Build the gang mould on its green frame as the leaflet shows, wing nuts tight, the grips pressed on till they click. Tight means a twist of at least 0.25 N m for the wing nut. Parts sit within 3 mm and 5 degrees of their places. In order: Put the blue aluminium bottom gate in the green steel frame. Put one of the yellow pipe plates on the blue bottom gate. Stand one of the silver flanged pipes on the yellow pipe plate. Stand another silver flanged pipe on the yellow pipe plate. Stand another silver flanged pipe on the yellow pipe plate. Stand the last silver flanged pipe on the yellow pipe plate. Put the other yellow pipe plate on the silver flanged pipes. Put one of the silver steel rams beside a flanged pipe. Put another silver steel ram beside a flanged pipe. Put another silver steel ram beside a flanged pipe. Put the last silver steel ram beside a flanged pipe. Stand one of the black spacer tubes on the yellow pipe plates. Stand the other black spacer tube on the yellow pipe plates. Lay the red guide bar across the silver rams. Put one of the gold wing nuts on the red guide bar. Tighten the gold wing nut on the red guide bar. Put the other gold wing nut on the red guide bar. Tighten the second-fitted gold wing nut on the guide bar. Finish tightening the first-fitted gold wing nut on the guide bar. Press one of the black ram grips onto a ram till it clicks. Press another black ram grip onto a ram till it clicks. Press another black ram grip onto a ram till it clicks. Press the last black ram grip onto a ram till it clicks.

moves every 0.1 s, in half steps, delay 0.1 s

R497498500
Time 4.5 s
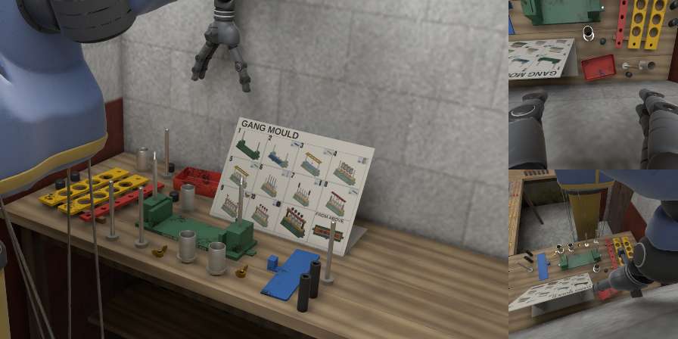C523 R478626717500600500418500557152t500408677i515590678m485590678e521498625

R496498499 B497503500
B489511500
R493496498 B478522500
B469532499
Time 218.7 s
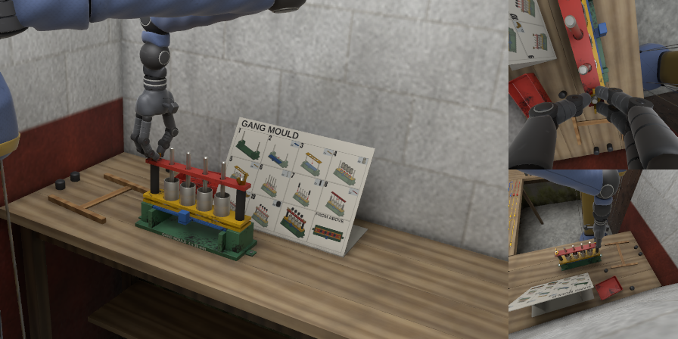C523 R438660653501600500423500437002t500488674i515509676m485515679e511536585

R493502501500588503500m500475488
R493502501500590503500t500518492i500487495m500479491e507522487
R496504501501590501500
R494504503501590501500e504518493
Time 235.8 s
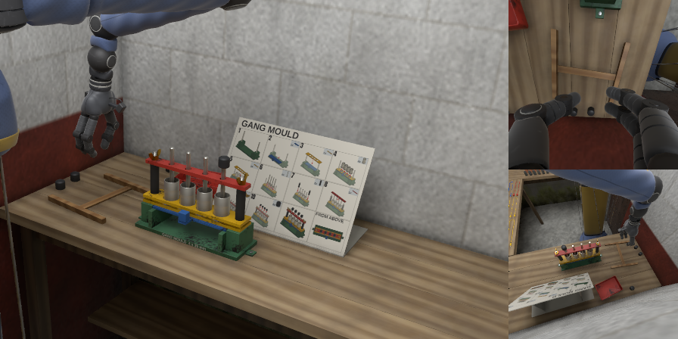C523 R389671682490599505452499412042t500467676i515531678m485532678e483542623

R403558550504500504500e430564554
R407554551504500504500e429558550
R412564547504500504500e433560543
R419562546506500503500
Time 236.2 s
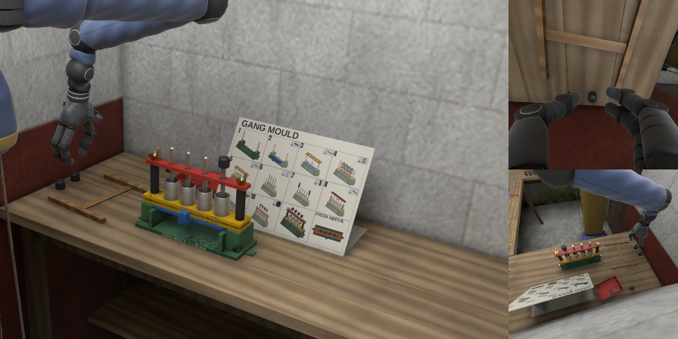C523 R369684692487599506452499412042t500467676i515531678m485532678e468554635

R437558533504500501500
R459548521504500501500
R481526510
R494508503
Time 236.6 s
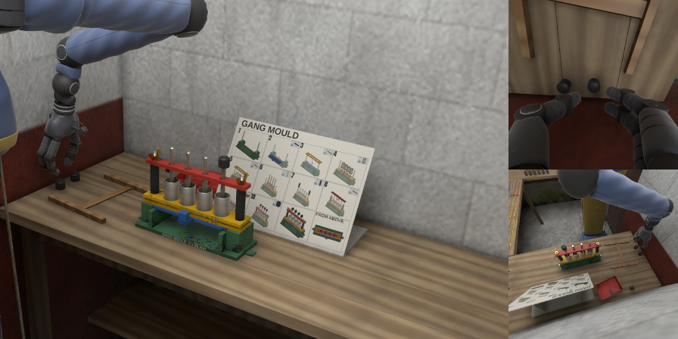C523 R358695699485599508452500412042t500467676i515531678m485532678e456564642

hold
hold
hold
hold
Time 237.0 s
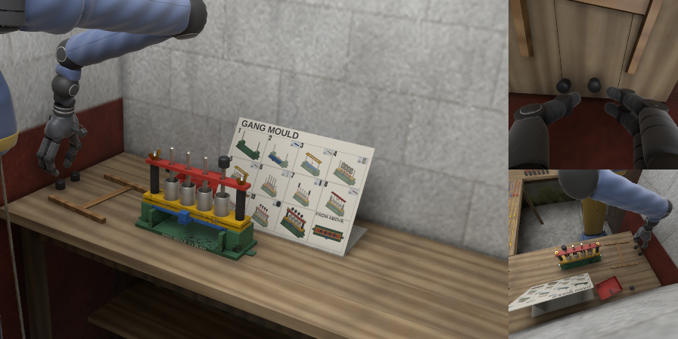C523 R358695699485598509452500412042t500467676i515531678m485532678e455565642

R499500499
hold
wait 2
R499520499
R500540500499500501500
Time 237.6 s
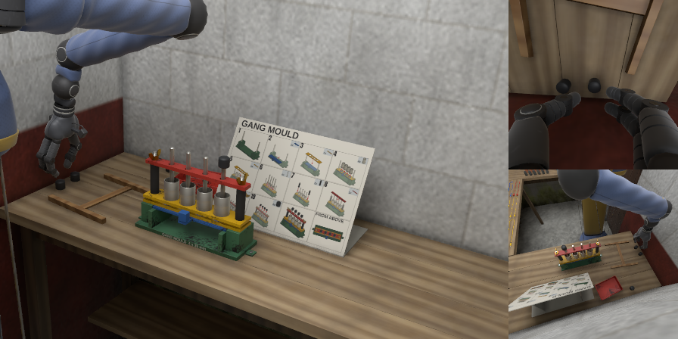C523 R358696699485598509452500412042t500467676i515531678m485532678e455565642

R500546500
R500538500
R497534500
R496526499
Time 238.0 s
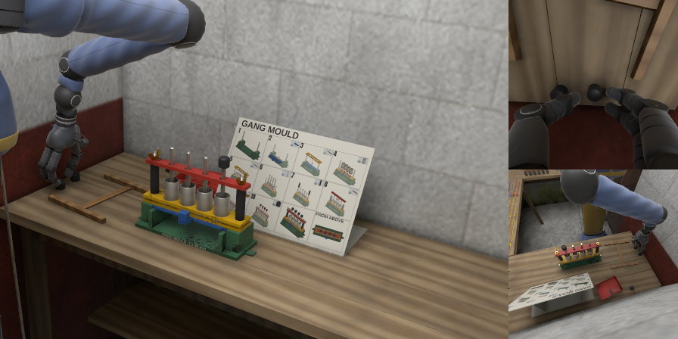C523 R358704699484598508452499412042t500467676i515531678m485532678e454571641

R496512499
R499504499
hold
hold
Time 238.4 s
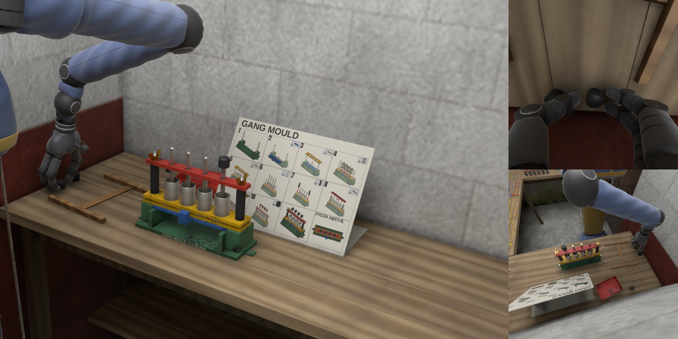C523 R358708699484598508452500412042t500467676i515531678m485532678e453574641

Rt500503500i500496500m500497500
Rt500504500i500495500m500496500
hold
Rt500504500i500495500m500496500
Rt500504500i500495500m500496500
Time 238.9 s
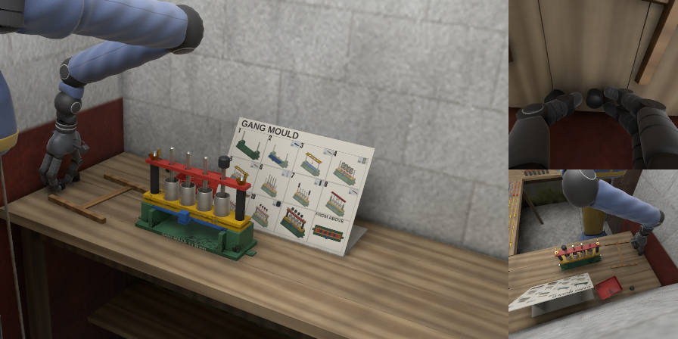C523 R358708699484598508452500412035t500470676i515527678m485529678e453574641

R497498500t500504500m500496500
Rt500504500i500495500m500496500
Rt500504500i500495500m500496500
Rt500504500m500496500
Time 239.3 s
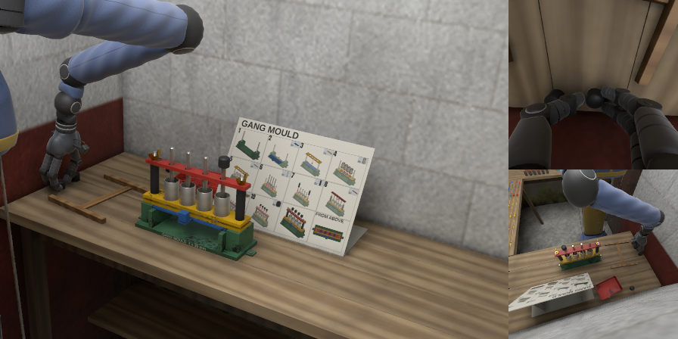C523 R358708699484598508452500412026t500475676i515522678m485524678e453574641

Rt500504500i500495500m500496500
Rt500499500i500501500m500496500
Rt500498500i500501500m500496500
Rt500509497i500492497m500494498
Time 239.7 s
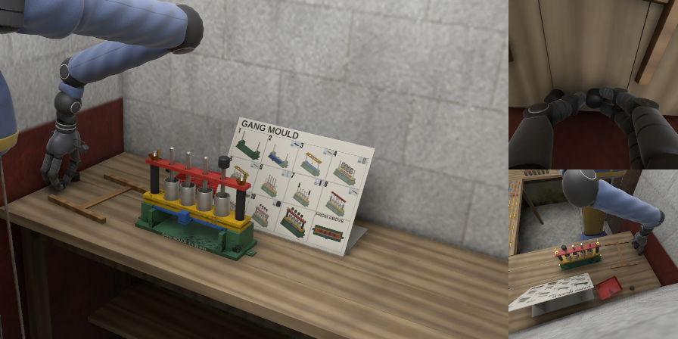C523 R358708699484598508452500412021t500477677i515520679m485521678e453574641

Rt500520492i500484494m500489495
R499496499t500519493i500486495m500490496
R503480494m500489496
R513460490t500518493i500486495m500488496e518472496
